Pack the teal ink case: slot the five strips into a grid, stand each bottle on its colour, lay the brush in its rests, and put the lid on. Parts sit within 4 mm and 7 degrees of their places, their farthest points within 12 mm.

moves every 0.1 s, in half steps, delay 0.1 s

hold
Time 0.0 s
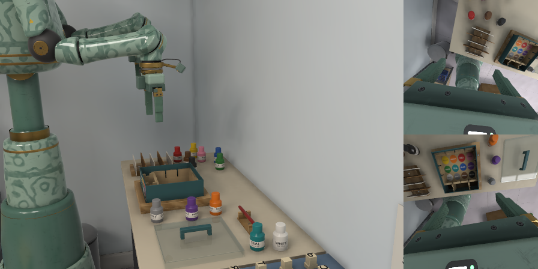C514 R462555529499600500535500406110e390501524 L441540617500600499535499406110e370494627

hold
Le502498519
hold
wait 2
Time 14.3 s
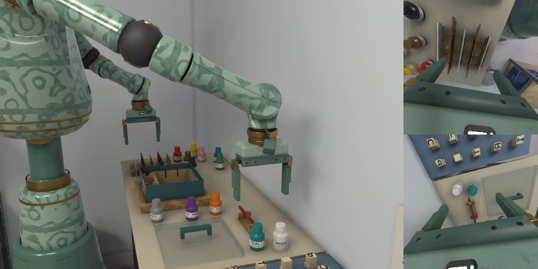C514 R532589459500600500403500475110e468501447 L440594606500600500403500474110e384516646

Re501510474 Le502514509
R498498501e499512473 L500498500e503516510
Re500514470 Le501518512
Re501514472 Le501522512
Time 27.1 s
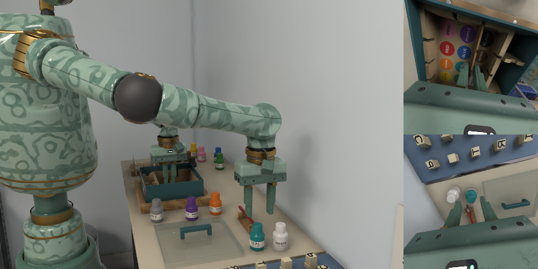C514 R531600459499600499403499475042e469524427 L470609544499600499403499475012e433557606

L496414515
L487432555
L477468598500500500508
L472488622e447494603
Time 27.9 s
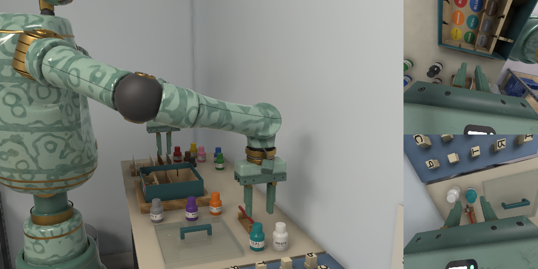C514 R531600459499600499403499475042e469524427 L462596579500600499403500475020e417548640

L470502623
L474508615
L477516598e427486540
L484526562
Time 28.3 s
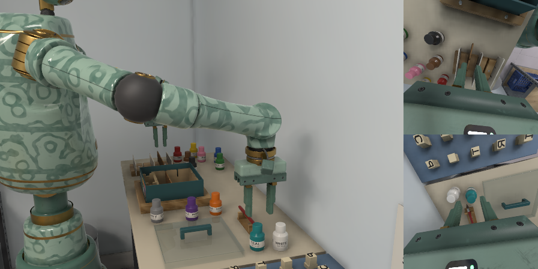C514 R531600459499600499403499475042e469525427 L457597604500600499403500475020e400543653

L492530526
L499520506
L500506500
L499500498500500500500
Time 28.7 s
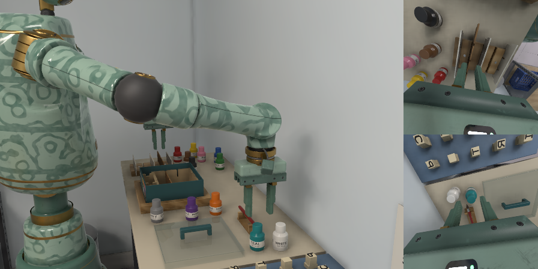C514 R531600459499600499403499475042e469525427 L455602610500600499403499475020e397545653

hold
hold
L500498500
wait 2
L500510500
L502522499
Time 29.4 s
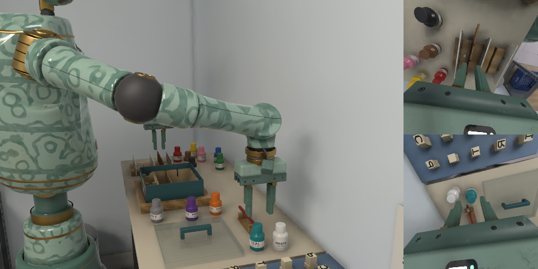C514 R531600459499600499403499475042e469525427 L455602610500600499403499475020e397545653

L503540498
L502550499
L500542500
L500528500
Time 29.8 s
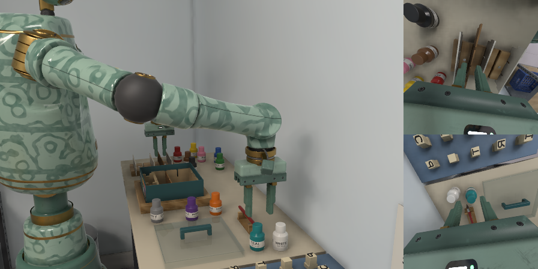C514 R531600459499600499403499475042e469525427 L456611610499600499403499475020e396549651

L498514501
hold
hold
L500498500500500500480
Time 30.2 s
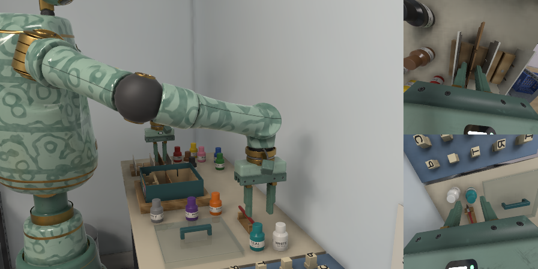C514 R531600459499600499403499475042e469525427 L456614610500600499403499475020e396550650

hold
L499500498
L499500498
hold
hold
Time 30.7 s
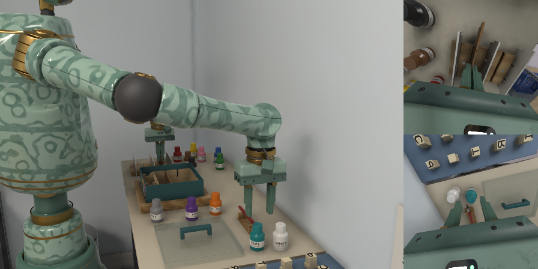C514 R531600459499600499403499475042e469525427 L456614610500600499403499475002e396550650

L500486500
L500466500
L502438496
L505418484
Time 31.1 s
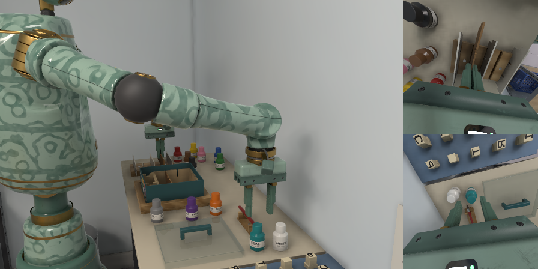C514 R531600459499600499403499475042e469525427 L456604609500600499403500475002e397547652

L518414454
L530424424
L541454399
L546480385e596514432
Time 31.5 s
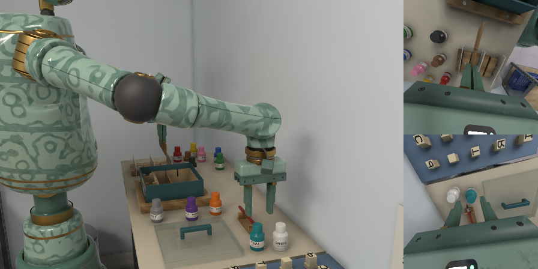C514 R531600459499600499403499475042e469524427 L462592594499600499403499475002e412543647

L545494381e589518419
L545498381e583512411
L545500381e574508406
L543500382e566506402
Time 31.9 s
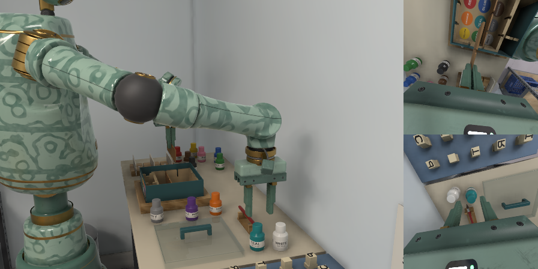C514 R531600459499600499403499475042e469524427 L472591569499600500403499475002e431546628

L542502387e555504400
L538508398
L525522431
L510538470
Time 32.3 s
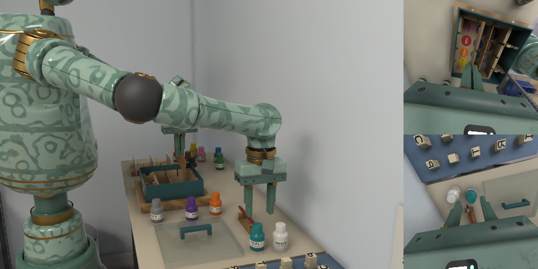C514 R531600458499600499403499475042e469524427 L480594547499600500403499475002e441546608

L502540493
L501532502
L500516500
L498506501
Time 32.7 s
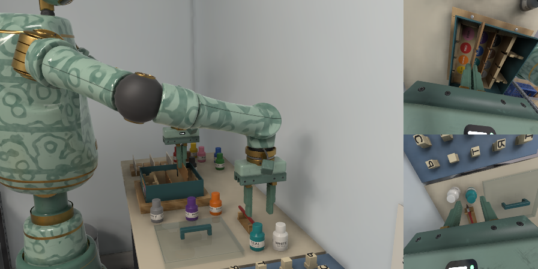C514 R531600459499600499403499475042e469525427 L480600546499600499403499475002e439550606

L498500501
hold
hold
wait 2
L498502501
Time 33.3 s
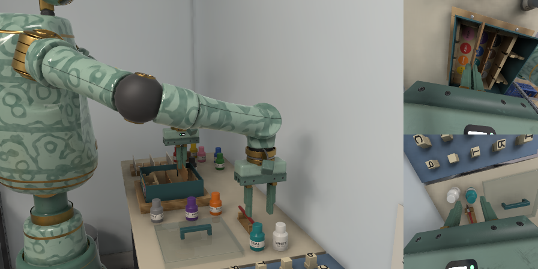C514 R531600459499600499403499475042e469525427 L480600546499600499403499475002e439550606

L500506503
L500508503
L500510500
L500510500
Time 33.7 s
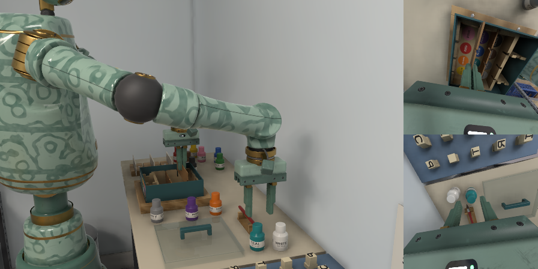C514 R531600459499600499403499475042e469525427 L480602547499600499403499475002e438551606

L497510500
L497510500
L500510500
L500510500
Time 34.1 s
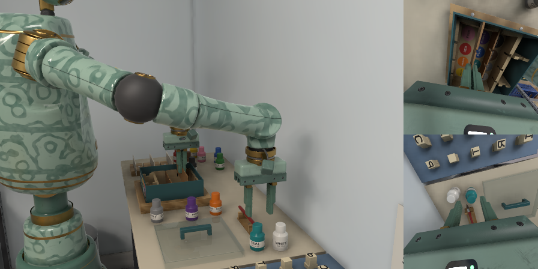C514 R531600459499600499403499475042e469525427 L480604547499600499403499475002e437552606

L498510501
L498510501
L500510500
L499510498
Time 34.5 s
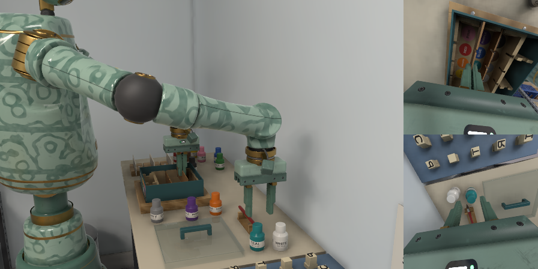C514 R531600459499600499403499475042e469525427 L480607547499600499403499475002e437553605

L499510498
L498512501
L498510501
L500510500
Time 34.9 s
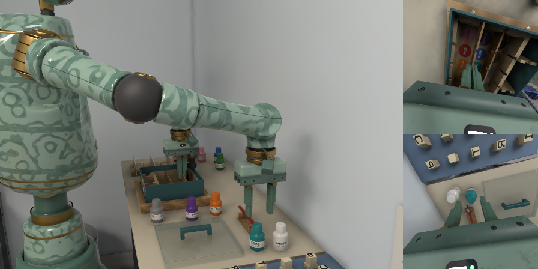C514 R531600459499600499403499475042e469525427 L480609547499600499403499475002e436555605

L500510500
L500510500
L498510501
L497510500
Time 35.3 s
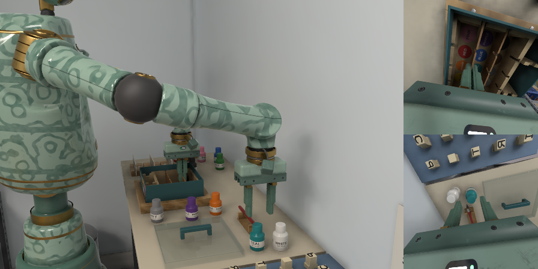C514 R531600459499600499403499475042e469525427 L480612547499600499403499475002e435556604

L497510500
L500506500
L500504500
hold
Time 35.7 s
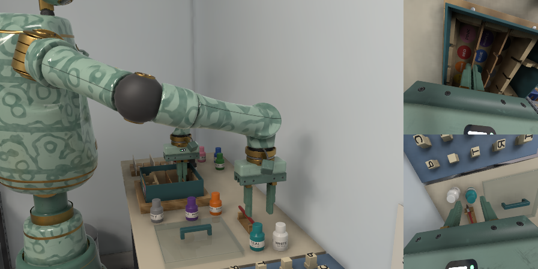C514 R531600459499600499403499475042e469524427 L480613547499600499403499475002e435556604

hold
L500502500500500500510
L500500500
hold
hold
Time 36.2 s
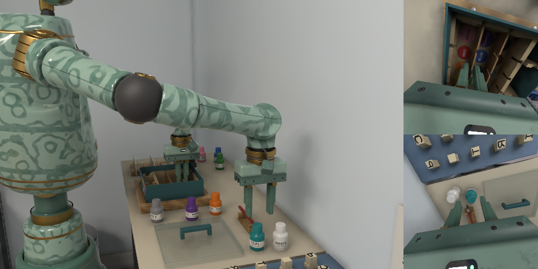C514 R531600459499600499403499475042e469525427 L480613547499600499403499475012e435556604

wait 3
L498484501
L498466501
L500440500e513480510
L495420506
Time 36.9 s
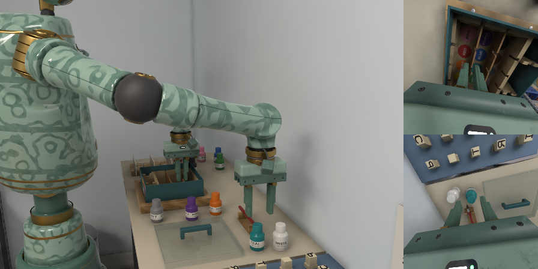C514 R531600459499600499403499475042e469525427 L480608547499600499403499475012e437554605

L467434535
L441462568500500500508
L425484587
L421496591e440500596
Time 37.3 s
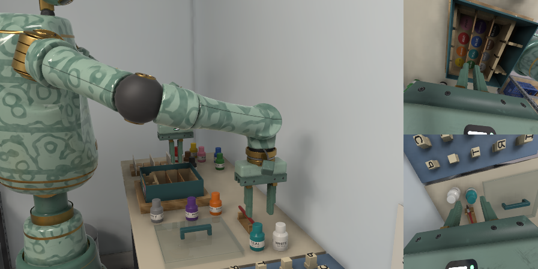C514 R531600459499600499403499475042e469525427 L472596557501600499403500475020e432550622

L419500592e427500593
L419502592e421494591
L417502593e413488587
L417500593e403482581
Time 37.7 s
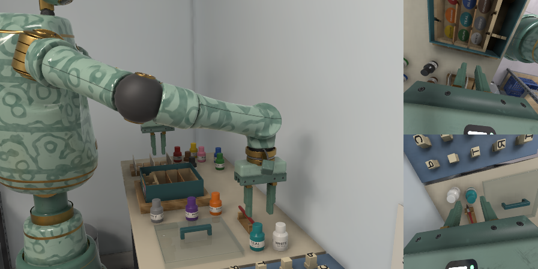C514 R531600459499600499403499475042e469525427 L455596576501600498403500475020e415549642

L417500593e394474575
L419502592
L427510583
L441520568
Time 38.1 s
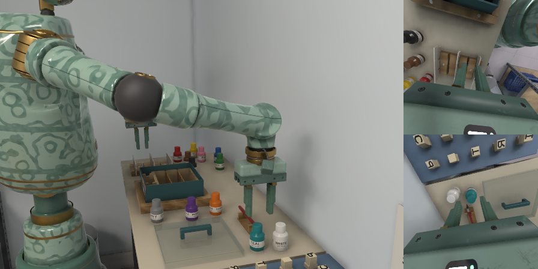C514 R531600459499600499403499475042e469525427 L436597598500600498403500475020e391541656

L465526539
L486528515
L497518502
hold
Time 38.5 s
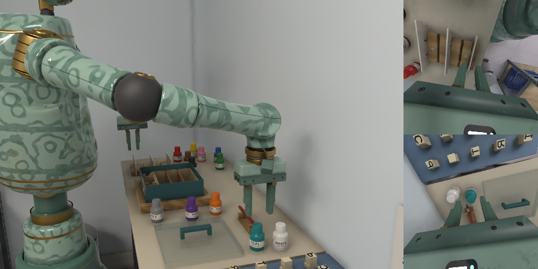C514 R531600459499600499403499475042e469525427 L431602603500600498403499475020e384540659

hold
L500500500
L500500500
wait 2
L498510501
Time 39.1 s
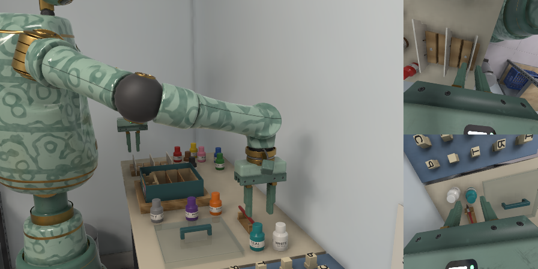C514 R531600459499600499403499475042e469524427 L431602603500600499403499475020e384540659

L498524501
L500540500503500500500
L500552500
L499544498
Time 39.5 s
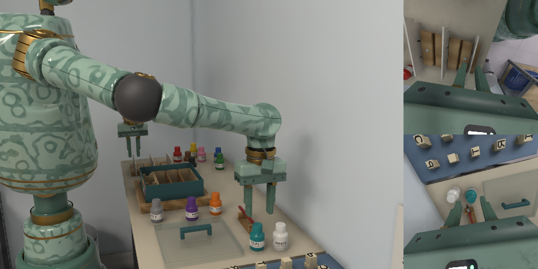C514 R531600459499600499403499475042e469525427 L431610603499600500403499475020e383544657

L497530500
L498514501
hold
hold
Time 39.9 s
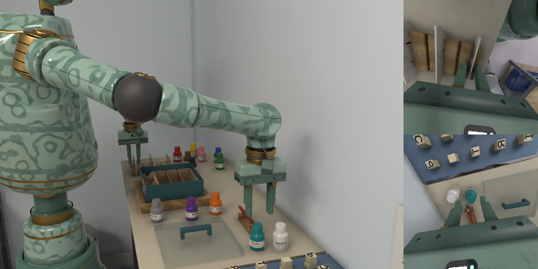C514 R531600459499600499403499475042e469524427 L431614604499600500403499475020e383545656

L499500498500500500480
hold
hold
L500498500
hold
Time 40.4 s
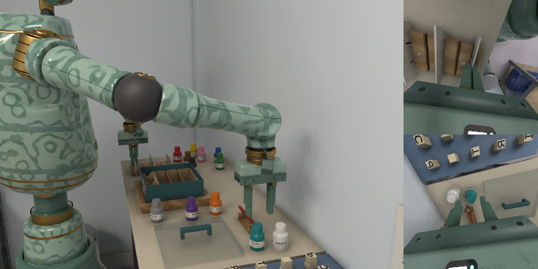C514 R531600459499600499403499475042e469525427 L431614603499600500403499475002e383545656

hold
hold
L500484500
L500464500
L504434495
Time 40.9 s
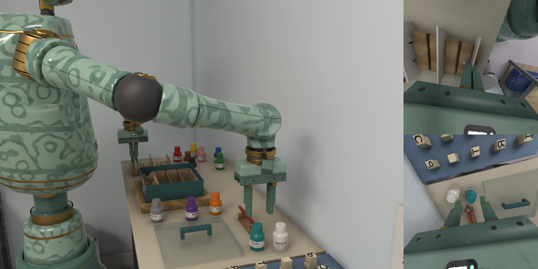C514 R531600459499600499403499475042e469525427 L431611603500600500403500475002e383544657

L511410484500498500500
L529412458500490500500
L546428432498476501500
L555458418498458501500
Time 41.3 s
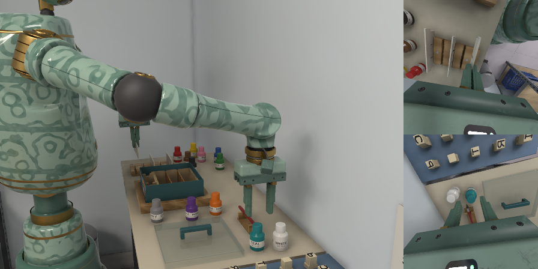C514 R531600459499600499403499475042e469524427 L439592593500600499407499462002e396542655

L557482414500444500500
L557496414500436500500
L557498414499434498500
L557498414499436498500e581508428
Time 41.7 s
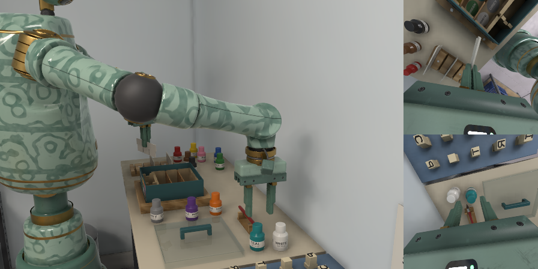C514 R531600459499600499403499475042e469524427 L450591576499600500431499428002e420544641

L559500415499436498500
L559500415499434498500
L559498412498434497500
L559498412498434497500e553494417
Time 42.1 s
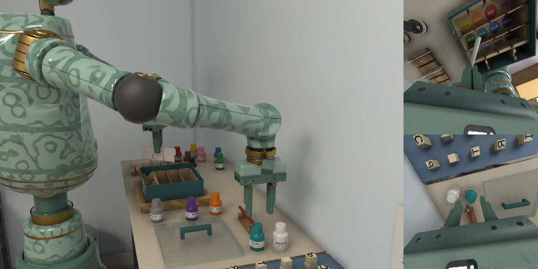C514 R531600459499600499403499475042e469525427 L463591557499600500472500404002e436542624

L557500414499434498500e545496413
L559500415499434498500
L553506422498442497500
L536522445498464497500
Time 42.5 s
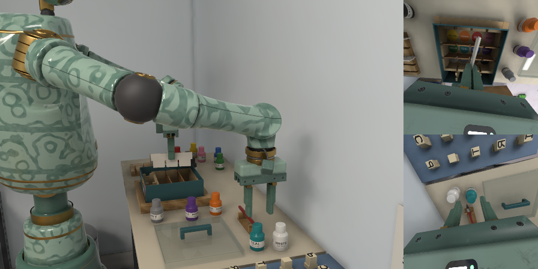C514 R531600459499600499403499475042e469524427 L475591539499600501519501402002e445540605

L518538471
L508540491
L502534499
L498520501
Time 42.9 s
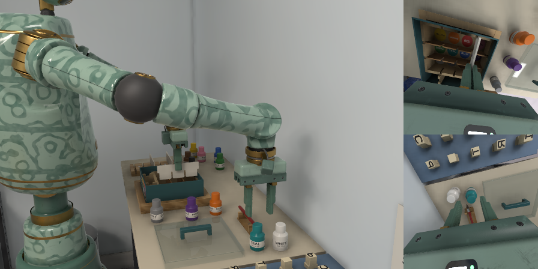C514 R531600459499600499403499475042e469525427 L478599535500600500525500403002e444544599

hold
hold
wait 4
L500502500
L498506501500498503500
